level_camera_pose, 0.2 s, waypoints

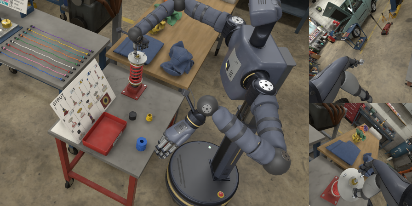R 37 1173 1401, 0 100 0, 41 0 91, 50, tips 15 14 125, 23 79 126, 6 79 126, -10 40 66, -21 39 60. L 171 961 625, 0 100 0, 87 0 50, 96, tips 15 12 123, 21 -106 124, 4 -106 125, -13 -107 122, -28 -104 102. Base. Camera 1512, 9 76 65, 99 -11 0
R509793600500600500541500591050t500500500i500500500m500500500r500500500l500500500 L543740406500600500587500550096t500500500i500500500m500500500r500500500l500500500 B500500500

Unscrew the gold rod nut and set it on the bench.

R510794600500600500532500595031t500511500i500488500m500488500r500500499
